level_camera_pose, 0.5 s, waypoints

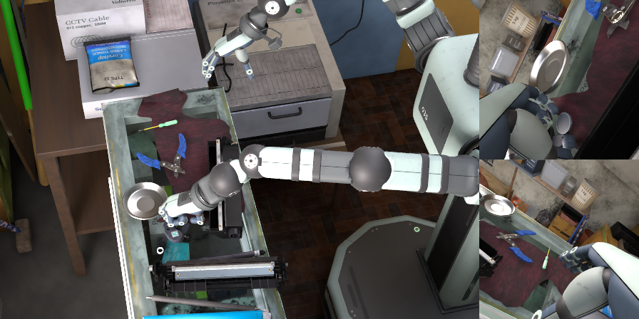R 9 1342 1226, 2 97 -25, -100 0 -5, 81, tips 13 -11 103, 17 89 104, 3 89 106, -10 90 103. L -89 1500 933, 0 100 -8, 99 -1 -10, 21, tips 13 -16 90, 14 -63 92, 6 -37 62, -8 -34 55. Camera 1500, 2 80 59, 100 -2 0
R502836557502597475400500495081t500500500i500500500m500500500r500500500 L478875483500600492599499490021t500500500i500500500m500500500r500500500

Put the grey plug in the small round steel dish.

Rt500500499i500500501m500501500 L478876483500600492599499490021t500499500i500502500
